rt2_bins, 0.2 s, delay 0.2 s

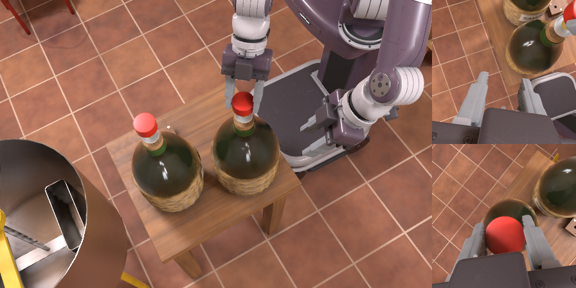R 417 246 402, 32 38 -87, 78 -63 0, 48. L 344 395 421, 44 -21 -87, -45 -89 -1, 41. Base. Camera 624 669 1219, -13 -40 -91, -89 44 -7

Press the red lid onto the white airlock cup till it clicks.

0 128 128 126 128 128 128 141 128 128 128 128 128 128 144 128 128 128
